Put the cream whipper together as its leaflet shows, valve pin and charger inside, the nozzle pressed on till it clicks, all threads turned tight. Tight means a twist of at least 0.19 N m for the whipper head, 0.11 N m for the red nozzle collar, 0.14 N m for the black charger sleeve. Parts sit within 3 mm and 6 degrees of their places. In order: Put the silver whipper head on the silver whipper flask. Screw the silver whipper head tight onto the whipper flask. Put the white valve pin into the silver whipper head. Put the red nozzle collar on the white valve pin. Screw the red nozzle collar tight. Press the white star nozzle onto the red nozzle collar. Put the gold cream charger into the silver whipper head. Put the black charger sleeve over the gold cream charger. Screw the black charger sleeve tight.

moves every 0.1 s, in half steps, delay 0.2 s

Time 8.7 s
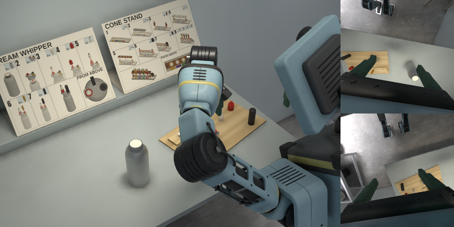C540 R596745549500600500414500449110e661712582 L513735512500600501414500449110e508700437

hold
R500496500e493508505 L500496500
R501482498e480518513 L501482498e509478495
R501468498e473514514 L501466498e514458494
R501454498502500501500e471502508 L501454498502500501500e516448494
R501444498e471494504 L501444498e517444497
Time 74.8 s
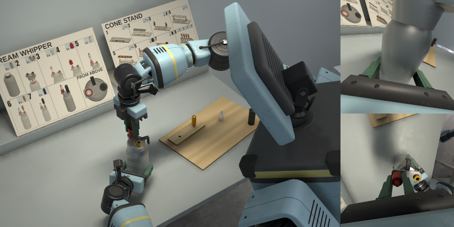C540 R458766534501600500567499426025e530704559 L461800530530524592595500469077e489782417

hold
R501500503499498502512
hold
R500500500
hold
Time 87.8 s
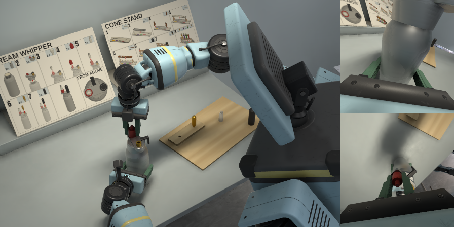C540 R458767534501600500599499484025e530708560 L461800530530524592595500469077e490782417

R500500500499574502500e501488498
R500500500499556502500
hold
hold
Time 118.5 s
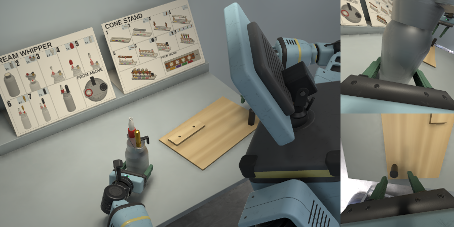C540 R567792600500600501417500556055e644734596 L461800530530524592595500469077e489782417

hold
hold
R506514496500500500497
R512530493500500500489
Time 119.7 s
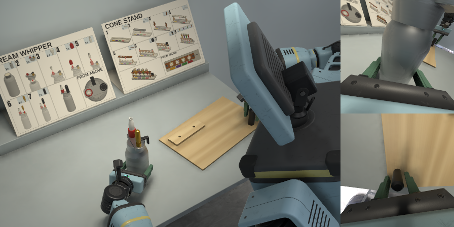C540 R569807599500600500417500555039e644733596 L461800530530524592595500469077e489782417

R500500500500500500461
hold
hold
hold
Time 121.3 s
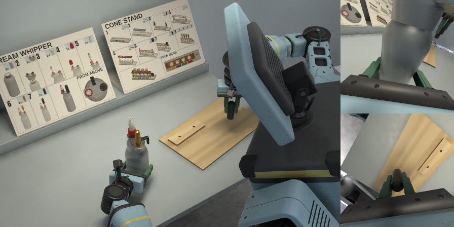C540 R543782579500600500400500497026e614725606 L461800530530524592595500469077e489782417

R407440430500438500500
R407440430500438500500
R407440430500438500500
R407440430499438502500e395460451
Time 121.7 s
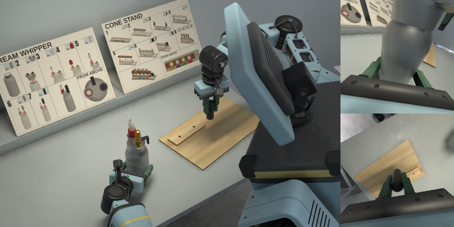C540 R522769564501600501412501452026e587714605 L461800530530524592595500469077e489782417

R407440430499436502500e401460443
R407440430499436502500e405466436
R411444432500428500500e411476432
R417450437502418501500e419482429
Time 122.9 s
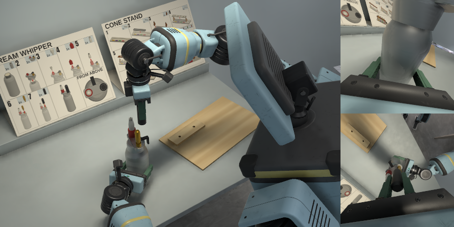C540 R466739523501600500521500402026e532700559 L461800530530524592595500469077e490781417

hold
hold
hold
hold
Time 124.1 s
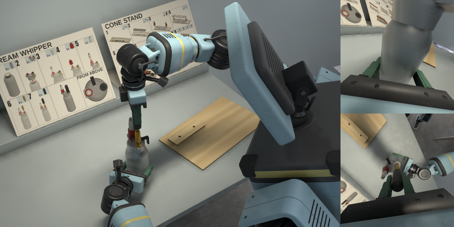C540 R464742522500600500525500403026e530702557 L461800530530524592595500469077e490781417

R500532500
R500542500
R500544500
R500542500
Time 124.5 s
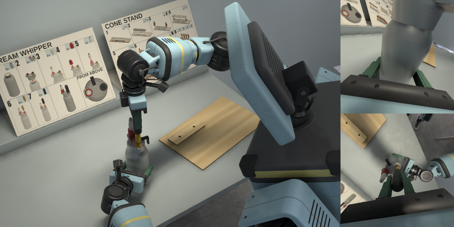C540 R464748522500600501525500403026e530705559 L461800530530524592595500469077e490781417

R500534500
R500526500
R500520500
R500518500499508502500
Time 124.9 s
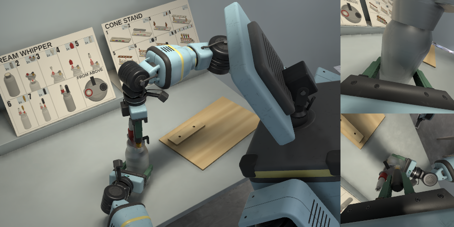C540 R464757522500600500525500403026e530709560 L461800530530524592595500469077e490781417

R500512500499548502500
R500504500500592500500e503490499
R500504500500614500500
R500504500500616500500
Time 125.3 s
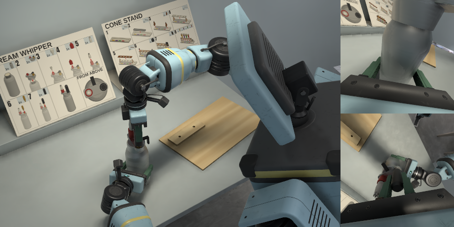C540 R464760522500600500511500401026e530710561 L461800530530524592595500469077e490781417

R500504500498618499500
R500504500498618499500e504484497
R500504500500618500500
R500504500498620499500
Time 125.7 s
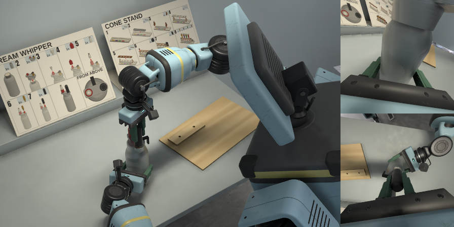C540 R464760522500600500433500426026e530708560 L461800530530524592595500469077e489782417

R500504500498620499500
R500504500498618499500
R498504499498620499500
R498504499497618501500
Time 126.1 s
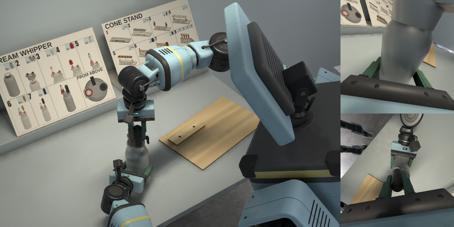C540 R464760522500600500400500503026e530705559 L461800530530524592595500469077e489782417

R500504500497618501500e503480495
R500504500497618501500
R498504499497620501500
R498504499497620501500
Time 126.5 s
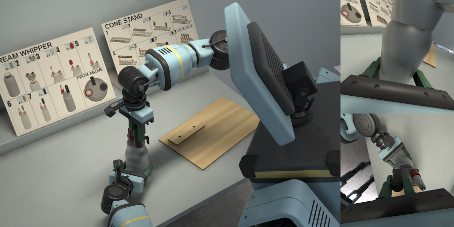C540 R464760522501600500438500578026e531702558 L461800530530524592595500469077e489781417

R499504502497618501500
R499504502499618502500
R499504502499618502500
R499504502499618502500
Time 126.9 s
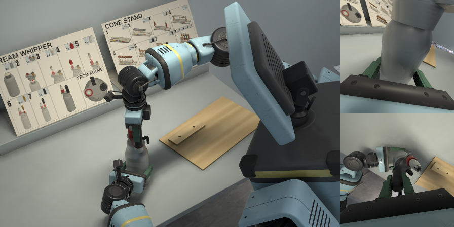C540 R464760522501600500520500598026e531699557 L461800530530524592595500469077e490781417

R499504502499618502500e507476490
R499504502499620502500
R499504502499620502500
R499504502499618502500
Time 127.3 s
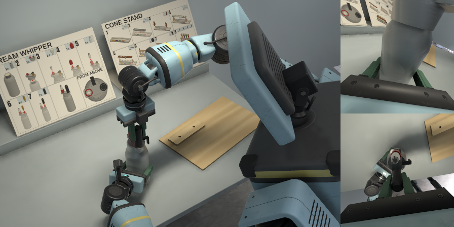C540 R464760522501600500587499548026e532695555 L461800530530524592595500469077e490781417

R499504502499616502500
R499504502499610502500
R499504502499570502500
R499504502501528503500
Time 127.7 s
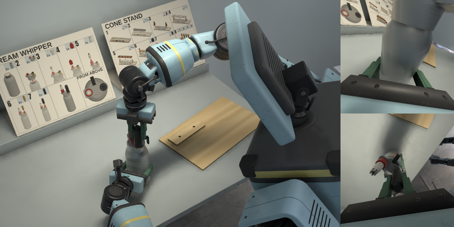C540 R464760522501600500593499464026e533691552 L461800530530524592595500469077e489781417

hold
hold
R500500500500500500500
hold
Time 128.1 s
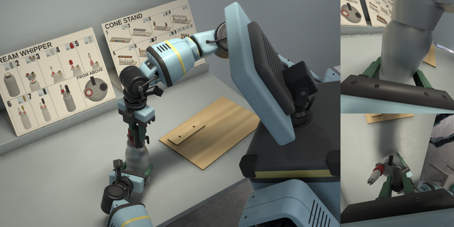C540 R464760522500600500578500437026e533689551 L461800530530524592595500469077e489781417

hold
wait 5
R500500500500500500512
hold
hold
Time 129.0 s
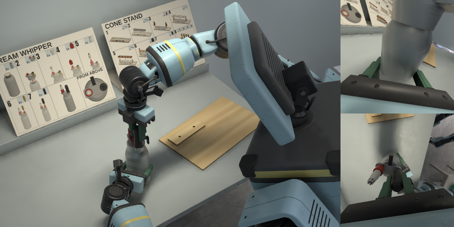C540 R464760522500600500577499437026e533689551 L461800530530524592595500469077e489781417

hold
hold
R500500500501468503500
R499502502501420503500
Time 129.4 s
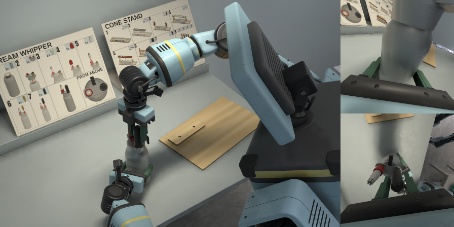C540 R464760522501600500577499437038e533690551 L461800530530524592595500469077e490781417

R499504502500388500500
R499502502500380500500
R498500499502380501500
R498500499502378501500
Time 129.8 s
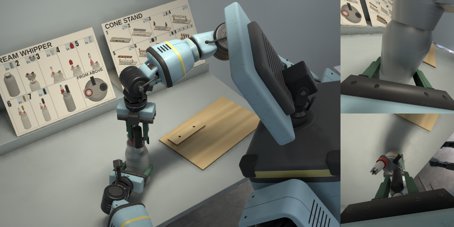C540 R464761522500600500600500492038e533692553 L461800530530524592595500469077e490781417

R498500499502380501500
R500500500500380500500e498514508
R501500498500378500500
R501500498502378501500
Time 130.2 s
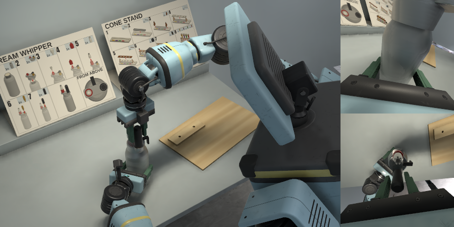C540 R464760522500600500560500580038e532698557 L461800530530524592595500469077e489781417

R501500498502378501500
R501500498500378500500
R500502500500380500500
R500500500502378501500e498510504
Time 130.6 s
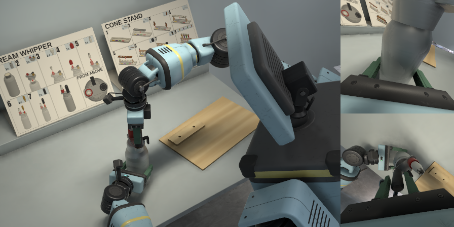C540 R464760521500600500486500599038e531701558 L461800530530524592595500469077e489781417

R502500501502378501500
R501500498500378500500
R502502501500380500500
R503500499502378501500
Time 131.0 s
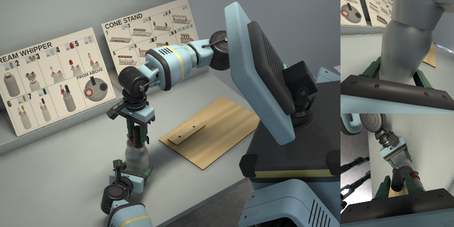C540 R464760522500600500414500551038e530704559 L461800530530524592595500469077e490781417

R503500499502380501500
R500502500500378500500e497508501
R499500502500394500500
R499498502502418501462
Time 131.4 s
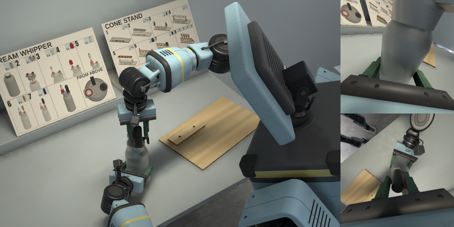C540 R464761521500600500407500464038e530708560 L461800530530524592595500469077e490781417

R502498501500450500500
R501500498500480500500
hold
hold
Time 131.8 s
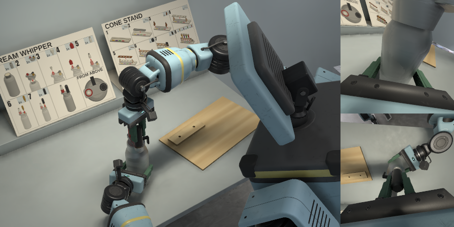C540 R464760522500600500436500423026e530708561 L461800530530524592595500469077e489781417

R500502500498530499500
R500502500498578499500
R501502498498612499500
R501502498498622499500e504486497
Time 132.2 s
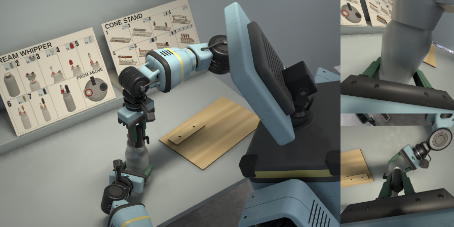C540 R464760522500600501425501433026e530708560 L461800530530524592595500469077e490781417

R500502500497620501500
R500502500497620501500
R498502499497622501500
R498502499497622501500
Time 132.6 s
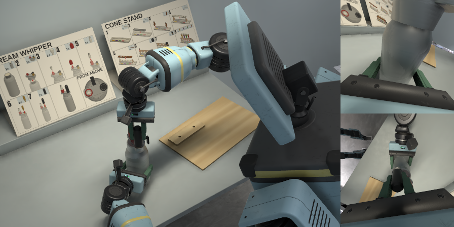C540 R464761522500600501401500515026e530706559 L461800530530524592595500469077e490781417

R498502499497600501500e503488499
R498502499497570501500
R498500499497548501500
R498500499499540502500
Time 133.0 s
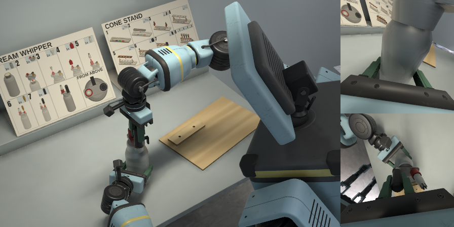C540 R464761522501600501441500581026e530704558 L461800530530524592595500469077e490781417

R500500500499540502500
R500500500496542503500
R498502499499562502500
R498502499499592502500e506484496
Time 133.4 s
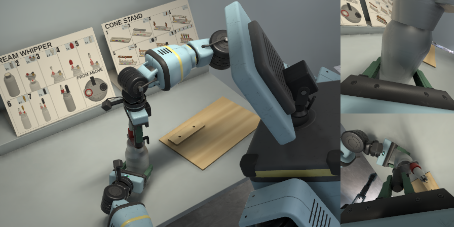C540 R464761522501600501469500595026e530702558 L461800530530524592595500469077e490781417

R497502501499612502500
R499502502499620502500
R499502502498622504500
R499502502499622502500
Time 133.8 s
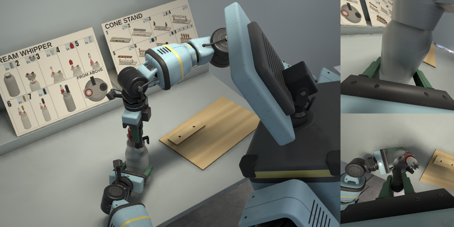C540 R464761522501600500537499593026e531700557 L461800530530524592595500469077e489781417

R499502502499622502500e509474491
R499502502501622503500
R499502502501602503500
R499502502501568503500
